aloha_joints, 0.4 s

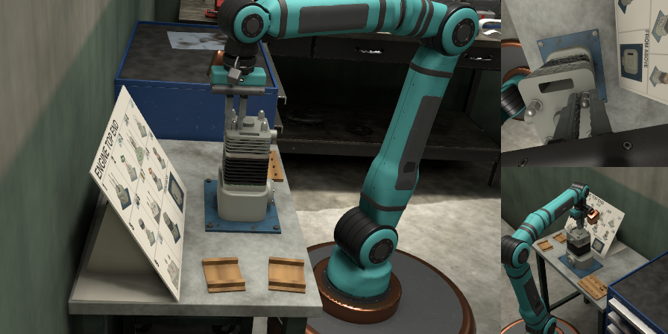R joints -18 -16 107 0 88 109, 475 131 229, 0 0 -100, 100 -2 0, 13. Camera 665 1305 728, -17 -88 -45, -98 15 9
[-0.308, -0.273, 1.873, -0.004, 1.540, 1.902, 0.12]

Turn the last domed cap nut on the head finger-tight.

[-0.308, -0.274, 1.874, -0.003, 1.543, 1.938, 0.21]
